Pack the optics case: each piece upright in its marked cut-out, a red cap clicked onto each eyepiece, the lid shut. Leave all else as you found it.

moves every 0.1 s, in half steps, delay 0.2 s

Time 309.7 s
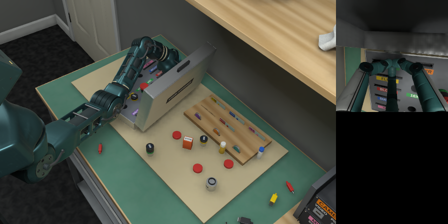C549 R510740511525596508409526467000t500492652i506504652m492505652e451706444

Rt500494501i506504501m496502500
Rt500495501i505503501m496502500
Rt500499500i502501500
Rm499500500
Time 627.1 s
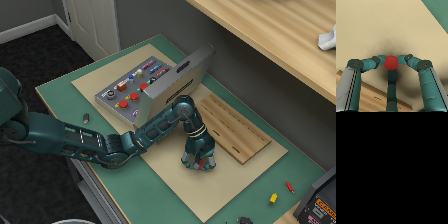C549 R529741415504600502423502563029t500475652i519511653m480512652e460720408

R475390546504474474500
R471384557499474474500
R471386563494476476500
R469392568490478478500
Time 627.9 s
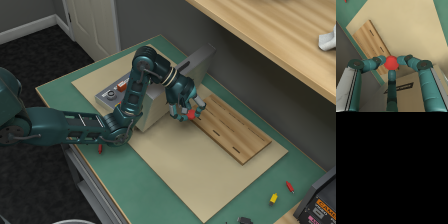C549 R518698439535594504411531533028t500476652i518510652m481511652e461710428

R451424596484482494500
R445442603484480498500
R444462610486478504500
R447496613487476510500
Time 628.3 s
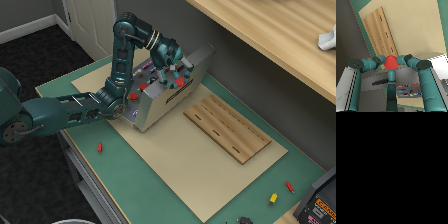C549 R508682458540592499410539518028t500476652i518510652m481511652e454698446

R451528612489472516500
R460562603491472519500
R468582595494472520500
R475598586496472519500
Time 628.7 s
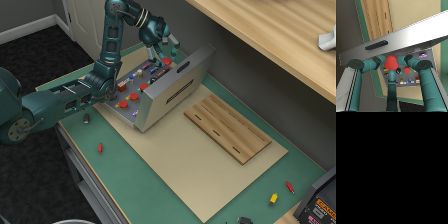C549 R498686481531595497405531497028t500476652i518510652m481511652e445694455

R476604579496472521500
R478610573497472523500
R480610568500472524500
R485606559502472523500
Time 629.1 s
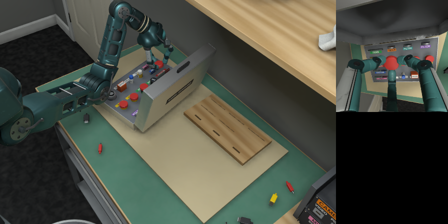C549 R492706498517599497404516477028t500477652i518510652m481511652e441699455

R487598550503474521500
R493580534505482515500
R496562519505488511500
R499534507
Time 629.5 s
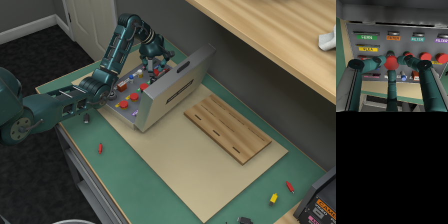C549 R489726508503600499408502461028t500477652i518510652m481511652e441702453

Rt500510495i488491493m511493494
R502500499i488491493m511492494
Ri488491494m511492495
Rt500506498i491495496m509495496
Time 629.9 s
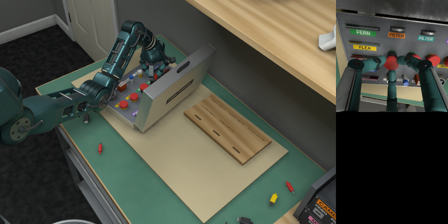C549 R488730509500600500409500459017t500481650i513507650m485509650e441703452

Rm504498499
Rt500495505i506503506m495503506
Rt500496505i505503506
Rt500498503i503502504m498501504
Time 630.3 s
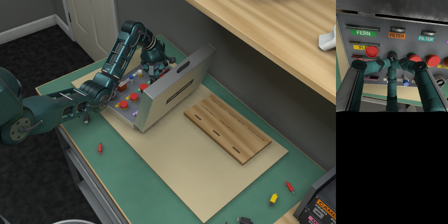C549 R489731509500600501409501459005t500486649i507504648m491505649e441704452

Rt500503501i498499501m503499501
Rt500505500i496498500m504497500
Rt500505500i496498500m505497500
Rt500505500i496498500m505497500
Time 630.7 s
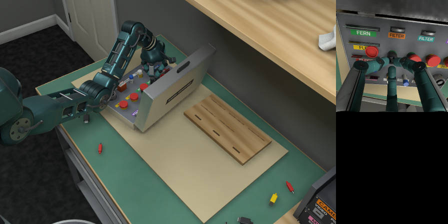C549 R489731509500600501409501459008t500486653i509505652m490506653e441704452

Rt500505500i496498500m505497500
R502500504497498499500t500498500i505503500m496502499
R508500514491494489500t500491500i510506499m491505499
R515500528486488478500t500485500i514508499m486508499
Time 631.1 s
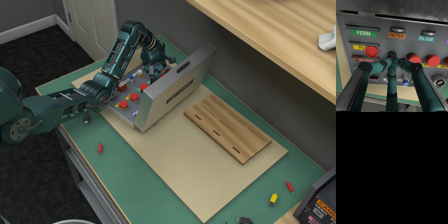C549 R489731510501600500409501458002t500490653i507504653m492504653e441703452

R521504541481480467500t500483500i516509500m484509500
R522508545478478461500m488507500
R520510539480480465500
R514510531486484473500
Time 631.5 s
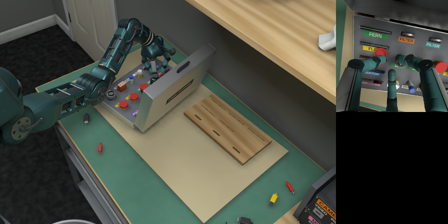C549 R493731516521597488416512447039t500471653i524514652m476514652e437698458

R509506516493490485500t500499500
hold
hold
R500500500
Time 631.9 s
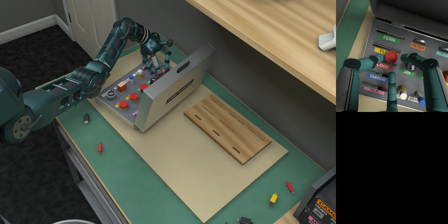C549 R496733520534593484422518440044t500469653i526515652m473515652e435696460

Rm503498501
Rm505497499
Rm507496498
Rm507496497
Rm507496497
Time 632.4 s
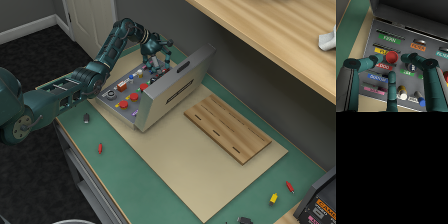C549 R496733520534593484422518440042t500469653i526515652m477513652e435696460

Rm507496497
Rm507496497
Rm506496497
Rm506496496
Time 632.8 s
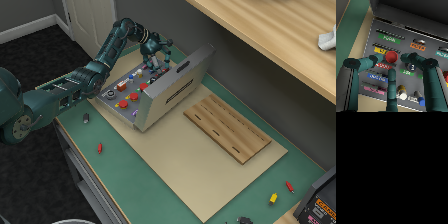C549 R496733520534593485422518440035t500469653i526515652m485509649e435696460

Rm506496496
Rm506496496
Rm506497496
Rm506497496
